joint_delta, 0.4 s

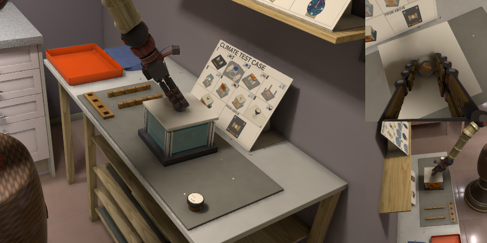R joints -25 31 16 100 -72 24 -71, 698 193 186, 52 -18 -83, -32 -95 0, 36. Torso joints 298. Camera 86 -856 836, 44 73 -52, 88 -48 7

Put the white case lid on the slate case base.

R498503508495487498515494
